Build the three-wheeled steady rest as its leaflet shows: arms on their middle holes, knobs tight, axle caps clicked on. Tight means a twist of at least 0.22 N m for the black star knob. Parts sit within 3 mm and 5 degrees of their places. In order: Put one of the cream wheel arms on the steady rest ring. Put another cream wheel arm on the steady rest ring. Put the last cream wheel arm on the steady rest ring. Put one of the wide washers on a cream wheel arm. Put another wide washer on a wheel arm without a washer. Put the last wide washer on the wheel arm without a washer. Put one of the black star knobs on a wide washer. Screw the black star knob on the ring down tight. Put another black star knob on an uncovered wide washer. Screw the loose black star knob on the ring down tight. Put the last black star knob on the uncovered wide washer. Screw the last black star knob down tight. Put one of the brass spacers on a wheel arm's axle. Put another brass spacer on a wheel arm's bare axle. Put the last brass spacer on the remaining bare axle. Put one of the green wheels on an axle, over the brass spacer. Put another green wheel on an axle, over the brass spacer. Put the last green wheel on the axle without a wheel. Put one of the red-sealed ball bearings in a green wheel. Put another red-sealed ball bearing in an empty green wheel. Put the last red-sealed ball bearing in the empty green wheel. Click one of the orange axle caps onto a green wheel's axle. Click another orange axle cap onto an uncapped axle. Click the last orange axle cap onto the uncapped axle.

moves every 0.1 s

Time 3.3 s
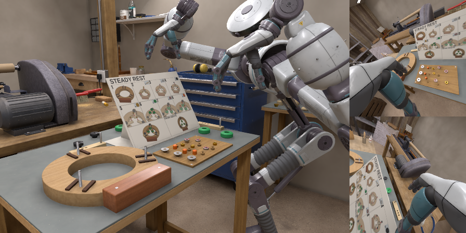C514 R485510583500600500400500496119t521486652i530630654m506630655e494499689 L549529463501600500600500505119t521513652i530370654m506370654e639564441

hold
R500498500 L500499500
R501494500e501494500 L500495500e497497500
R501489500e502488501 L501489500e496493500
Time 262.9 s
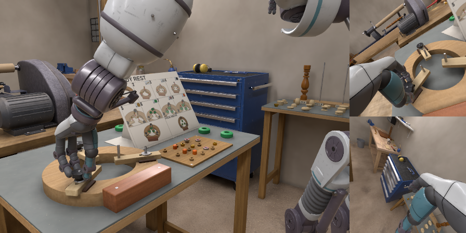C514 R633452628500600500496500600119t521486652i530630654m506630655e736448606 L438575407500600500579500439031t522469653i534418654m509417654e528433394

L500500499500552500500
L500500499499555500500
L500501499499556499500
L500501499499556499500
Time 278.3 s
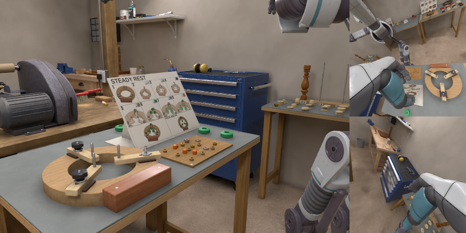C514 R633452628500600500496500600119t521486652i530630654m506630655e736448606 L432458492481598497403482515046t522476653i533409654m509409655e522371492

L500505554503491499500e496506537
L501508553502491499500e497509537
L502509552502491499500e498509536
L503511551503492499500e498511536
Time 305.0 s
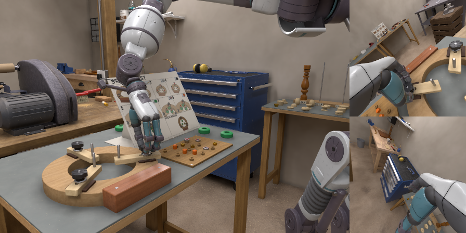C514 R633452628500600500496500600119t521486652i530630654m506630655e736448606 L475573449501600501446500584031t520468653i533417654m509417654e495437542

L499500499499552501500
L499500499499553502500
L499499499499553502500
L499499499499552502500
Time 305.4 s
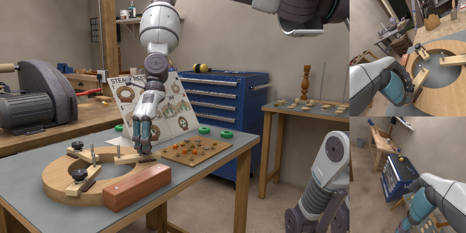C514 R633452628500600500496500600119t521486652i530630654m506630655e736448606 L475573450501600500511500599031t520468653i533417654m509417654e497429542

L499500498500552502500e488496473
L499500499500552502500
L499500499500552501500
L499500499501553501500e483521472
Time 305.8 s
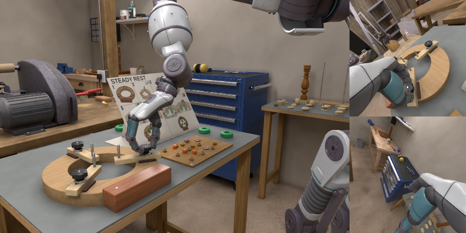C514 R633452628500600500496500600119t521486652i530630654m506630655e736448606 L475574450501600498583500555031t521468653i533417654m509417654e492431533

L499500499502553501500
L499500499502552501500
L499500499502552501500
L499500499502553501500
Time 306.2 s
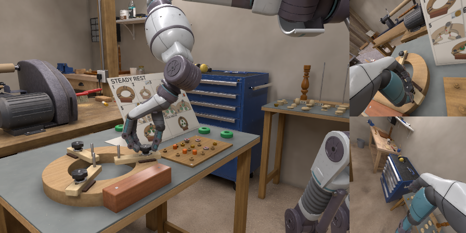C514 R632451628500600501496499600119t521486652i530630654m506630655e736448606 L475574450500600499600500491030t520468653i533417654m509417654e486442522

L499500499501553500500t505476494
L499500499501551500500t504481495i499508498m499508497
L499500499501545500500t501493498i500503499m500503499
L499500499501536500500t499500500i500499500m500499500
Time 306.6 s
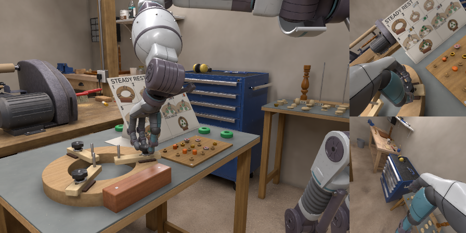C514 R632452628500600500496500600119t521486652i530630654m506630655e736448606 L476574450499600499568500426031t521469653i533417654m508417654e482450513

L499500499501521499500t499500500
Lt499500500i500499500m500499500
Li500499500m500499500
Lt500502500i500497500m500497500
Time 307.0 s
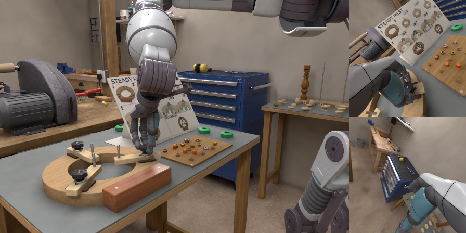C514 R633452628500600500496500600119t521486652i530630654m506630655e736448606 L475573450500600500553500415035t521471653i534415654m509415654e482452511

Lt500506500i500493500m500493500
Lt500509499i500491500m500491500
L500500500t501506500i500494501m500494500
Lt501502500
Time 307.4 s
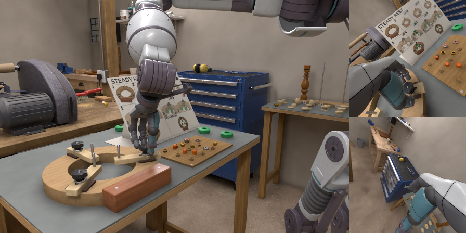C514 R633452628500600500496500600119t521486652i530630654m506630655e736448606 L475574450500600500553500415051t521478653i534407654m509407654e482452511

L500500500500499500500
L500500500500490500500
L500500500500479500500t500499500
L500500500500465501500
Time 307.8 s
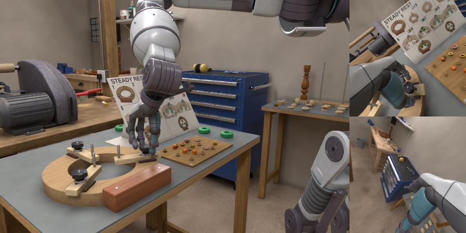C514 R632452628500600500496500600119t521486652i530630654m506630655e736448606 L475574450500600500565500424051t521478653i534407655m509407654e482451512

L500500501500453501500
L501499501500447500500e507481522
L501499501500447500500
L500500501499447500500
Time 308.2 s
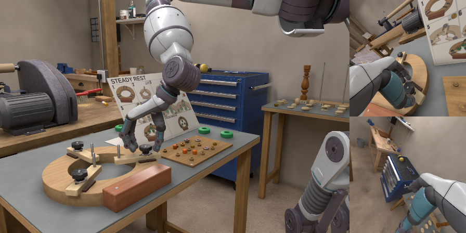C514 R633452628500600500496500600119t521486652i530630654m506630655e736448606 L475574450500600501600500495050t521477653i534407655m509407654e485443519

L500500501499446500500
L500499501499446500500
L500499500499446500500
L500499501499446499500
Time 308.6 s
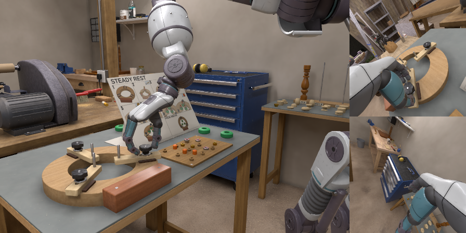C514 R633452628500600500496500600119t521486652i530630654m506630655e736448606 L475574449499600502580500560050t521477653i534407655m509407654e491431529

L500499501498446499500
L499499502498447499500
L499500502499447498500
L499500502500446498500
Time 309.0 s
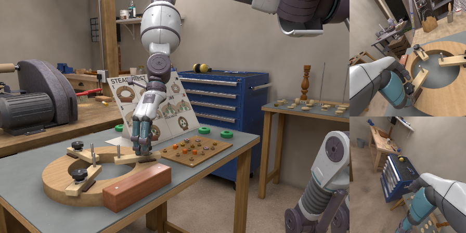C514 R633452628500600500496500600119t521486652i530630654m506630655e736448606 L475573449499600501505499600050t521477653i533407655m509407654e497428540

L499500501500446498500
L499500501500447498500e498527510
L499500500500447498500
L499500499500447498500e485524482
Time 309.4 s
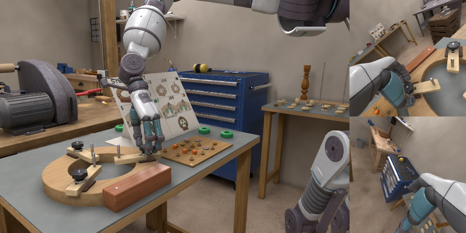C514 R633452628500600501496499600119t521486652i530630654m506630655e736448606 L475573449499600500433500574050t521477653i533407655m509407654e496437544

L499500498500447498500
L499500499501447499500e480515463
L499500499502447499500
L500501498502446499500e481511454
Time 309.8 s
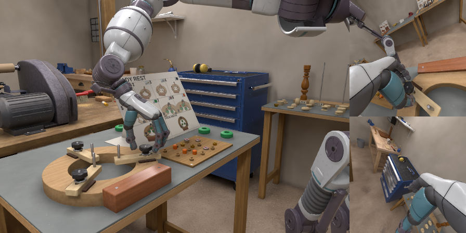C514 R632452628500600500496500600119t521486652i530630654m506630655e736448606 L475573449500600499400500506050t521477653i534407655m509407654e489443531

L501501498502446499500
L500500499502447500500e487512461
L500500499502447500500
L500500499502446500500
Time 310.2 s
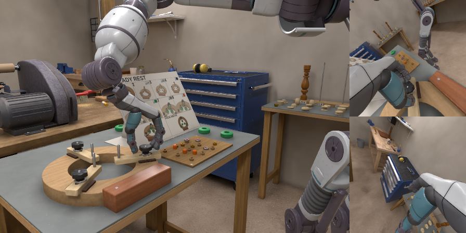C514 R633452628500600500496500600119t521486652i530630654m506630655e736448606 L475573449500600498419499441050t521477653i533407655m509407654e483447516

L501501500502446500500
L501500499502447501500
L501500498502447501500e496505485
L500500499501446501500
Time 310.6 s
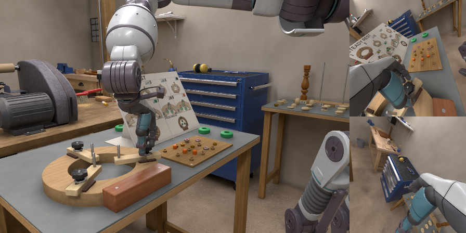C514 R633452628500600500496500600119t521486652i530630654m506630655e736448606 L475574449501600500494500400050t521477653i533407655m509407654e481449507

L500500499501447501500t500499500i500503500m500501500
L501500500501454501500t500495500i500506500m500505500
L501500499501464501500i500506500
L501500499500479501500t500495500i500507500m500505500
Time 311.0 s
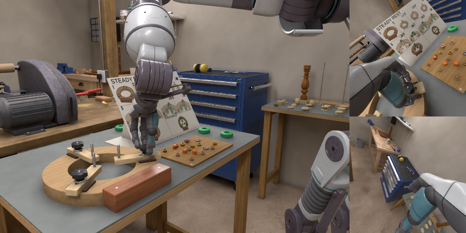C514 R633452628500600500496500600119t521486652i530630654m506630655e736448606 L475574449501600500548500412042t521474653i533412655m509410654e481447506

L501500499500492501500t500496500i500507500m500505500
Lt500496500i500507500m500505500
Lt500496500i500502499m500505500
Lt500501500i500501499m500505500
Lt500499500i500504499m501500500
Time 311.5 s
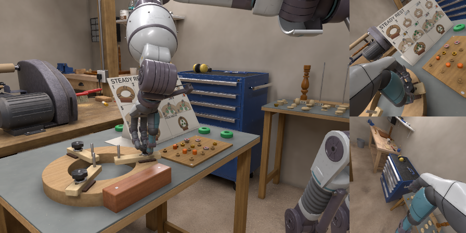C514 R633452628500600500496500600119t521486652i530630654m506630655e736448606 L476574449500600500554501416034t522471654i534416655m509417655e481446506

L500501500500501500500t500491498i499508499m500503499
L500501500500512500500t501482496i499512498m500507497
L500500500500525500500t502475493i498515496m499511496
L500500500499538500500
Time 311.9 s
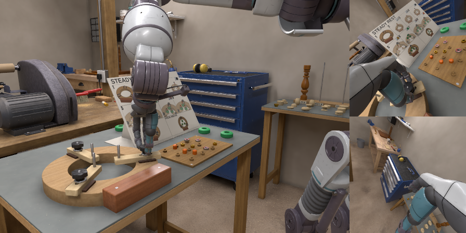C514 R633452628500600500496500600119t521486652i530630654m506630655e736448606 L476574449499600500533501405030t521468653i534418655m509417654e481447505

L500501500499548500500i498515496m499511496e499508503
L499500500500552499500
L499500500499553499500
L499500500499553500500
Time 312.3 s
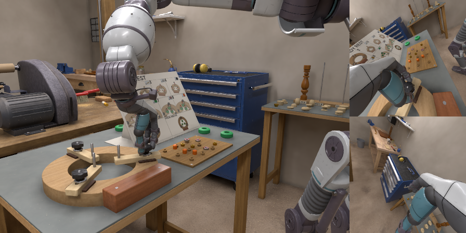C514 R632452628500600500496500600119t521486652i530630654m506630655e736448606 L475574449500600500459500409030t521468653i535418655m508418654e481449507

L499500500499554500500
L499500500499554500500e506496526
L499500500499553500500
L499500500498553500500
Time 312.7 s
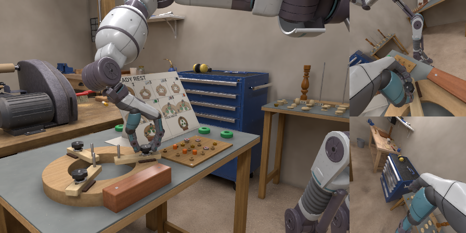C514 R633452628500600500496500600119t521486652i530630654m506630655e736448606 L475574449500600501407500463030t520468653i535419655m508418654e483447517

L499499500498554500500t505476494i497514496e513492540
L499499499498554500500
L499500500498553501500e518491544
L499500500498553501500
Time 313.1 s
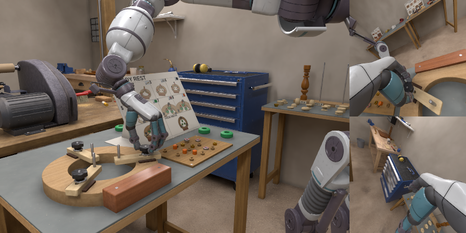C514 R633452628500600500496500600119t521486652i530630654m506630655e736448606 L475574449500600501408500539030t520469653i534419655m508418654e489443533

L499500500498554501500e521487540
L498500500499554501500
L499500500499553501500e516484523
L499500500499552501500
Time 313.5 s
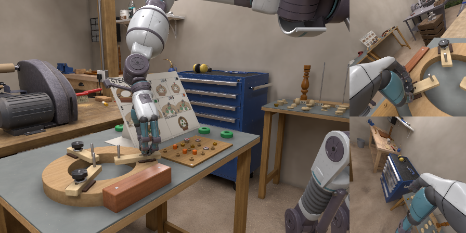C514 R633452628500600500496500600119t521486652i530630654m506630655e736448606 L475574449501600501463500593030t520469653i534419655m508418654e497436544

L499500500499552501500
L499500500499553502500
L499500499499553502500
L499500499500552502500
